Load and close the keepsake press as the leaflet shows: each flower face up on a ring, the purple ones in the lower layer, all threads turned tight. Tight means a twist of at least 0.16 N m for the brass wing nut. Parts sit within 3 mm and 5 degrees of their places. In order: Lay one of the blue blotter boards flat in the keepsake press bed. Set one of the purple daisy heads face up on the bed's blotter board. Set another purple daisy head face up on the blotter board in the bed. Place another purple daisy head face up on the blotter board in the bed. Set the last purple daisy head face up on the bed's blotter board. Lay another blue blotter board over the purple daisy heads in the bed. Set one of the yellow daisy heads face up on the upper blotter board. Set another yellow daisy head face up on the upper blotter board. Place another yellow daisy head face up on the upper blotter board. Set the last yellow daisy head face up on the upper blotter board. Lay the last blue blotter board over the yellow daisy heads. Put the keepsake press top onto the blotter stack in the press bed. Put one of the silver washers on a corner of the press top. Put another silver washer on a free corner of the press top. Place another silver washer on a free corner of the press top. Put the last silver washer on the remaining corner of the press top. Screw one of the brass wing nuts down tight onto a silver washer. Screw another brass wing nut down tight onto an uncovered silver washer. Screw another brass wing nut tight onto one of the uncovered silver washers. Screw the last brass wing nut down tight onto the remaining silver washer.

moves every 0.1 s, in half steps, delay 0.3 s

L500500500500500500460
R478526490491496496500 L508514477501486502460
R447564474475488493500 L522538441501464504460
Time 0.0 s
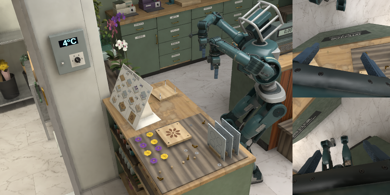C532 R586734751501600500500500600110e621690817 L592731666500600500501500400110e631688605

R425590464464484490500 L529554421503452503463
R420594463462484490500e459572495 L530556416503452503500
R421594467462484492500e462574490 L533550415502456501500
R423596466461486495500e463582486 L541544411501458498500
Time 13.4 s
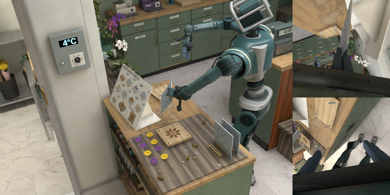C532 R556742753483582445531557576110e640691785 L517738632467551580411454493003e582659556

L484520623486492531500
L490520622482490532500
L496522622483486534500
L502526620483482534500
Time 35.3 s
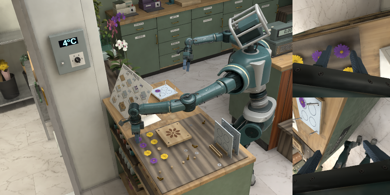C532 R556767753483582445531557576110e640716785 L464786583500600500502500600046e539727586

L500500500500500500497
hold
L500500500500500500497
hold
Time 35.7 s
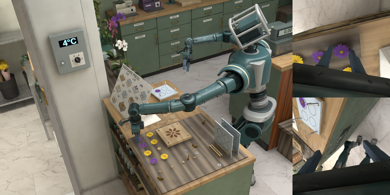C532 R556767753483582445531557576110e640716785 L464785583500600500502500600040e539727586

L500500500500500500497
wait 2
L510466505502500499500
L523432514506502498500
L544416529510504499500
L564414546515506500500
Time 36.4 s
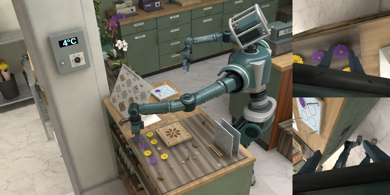C532 R555767753483582445531557576110e640716785 L464785583500600500502500600039e539727586

L573416556516506499500
L575418563516506499500
L571426573515506500500
L569434580515506500500
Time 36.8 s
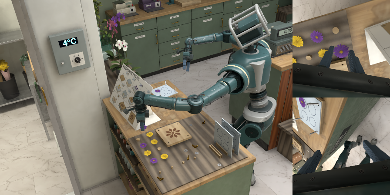C532 R556767753483582445531557576110e640716785 L475766591499600508506492600039e547722573

L568444589513504500500
L564454596508502500500
L558466606506502500500
L552478614504500501500
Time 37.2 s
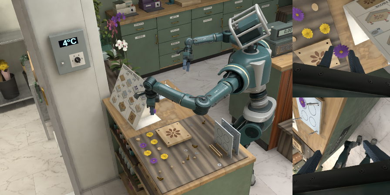C532 R556767753483582445531557576110e640716785 L491750607498598518510482598039e554718565

L545492616
Re499500498 L536504617498498501500e455504553
L526516617496496501500e448502565
L522524617496494499500
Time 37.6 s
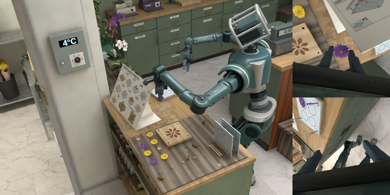C532 R556767753483582445531557576110e640716785 L503744631497598522511479597039e552718567

L515532616494492500500
L509540614492492500500
L504546612489492499500
L497550609489492497500
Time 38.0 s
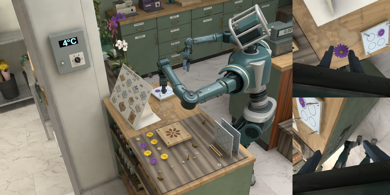C532 R556767753483582445531557576110e640717785 L509748657497598518507482598039e541720581

L492556607489490497500
L489558603487490498500
L486560602487490498500
L484558594489488497500
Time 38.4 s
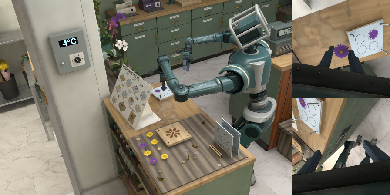C532 R556767753483582445531557576110e640717785 L509758682498599510500490599039e532723605

L487536556493492498500
L494512516
hold
L499500498
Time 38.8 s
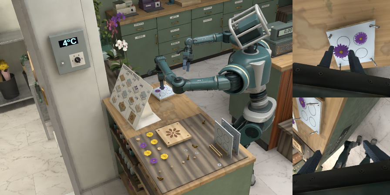C532 R556767753483582445531557576110e640717785 L506771704501600500492500600039e531726632

L500504500
L498524501
L498544499
L499552498
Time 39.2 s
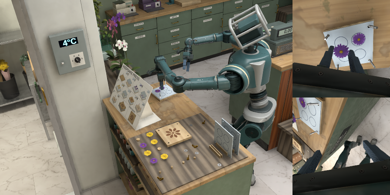C532 R556767753483582445531557576110e640717785 L506772704500600500492500600039e532726635

L499548498
L498536501
L500524500500500500508
hold
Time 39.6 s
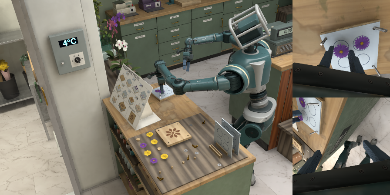C532 R556767753483582445531557576110e640717785 L506781704501600500492500600039e532730635

L500502500
hold
hold
hold
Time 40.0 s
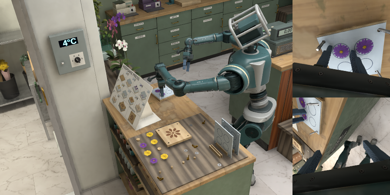C532 R556767753483582445531557576110e640717785 L505785704501600500492500600047e533732635

L500462500
L501426496501502502505
L500416477503504503500
L496424451504506507500
L495430424505512509500
L495436404507514510500
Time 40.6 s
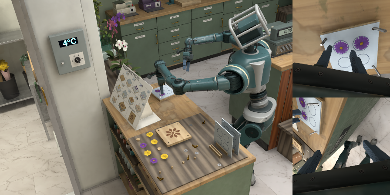C532 R556767753483582445531557576110e640717785 L505777704500600500492500600049e532729634

L495442391509512510500
L496448387509512508500
L496452387507510504500
L497458384507508502500
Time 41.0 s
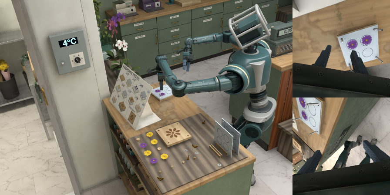C532 R556767753483582445531557576110e640717785 L505761688493600505500495600052e530723616

L495466383504506501500
L492474381504504499500
L490480380503504497500
L487488377503502495500
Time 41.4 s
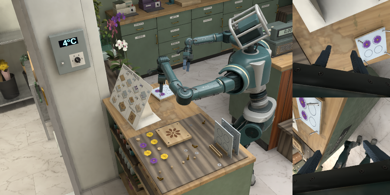C532 R556767753483582445531557576110e640717785 L504750663488599512508489599052e536720591

L483500378502500493500
L479508379500498494500
L473518381498498494500
L468528382496496495500
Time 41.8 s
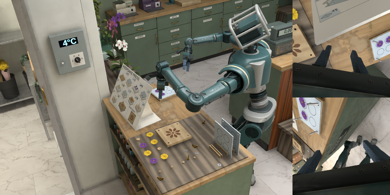C532 R556767753483582445531557576110e640717785 L502745635490598515510486598052e548719571

L461540388494496493500
L454548395494496493500
L447554399492496494500
L445560406491496496500
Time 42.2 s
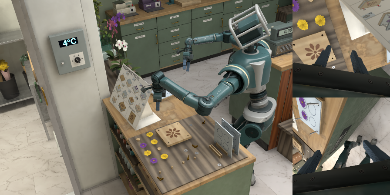C532 R556767753483582445531557576110e640717785 L497749608494599514508486599052e559717561

L441568413489496497500
L438572418487496498500
L443574435487496500500e458516542
L455570453490498501500e462516542
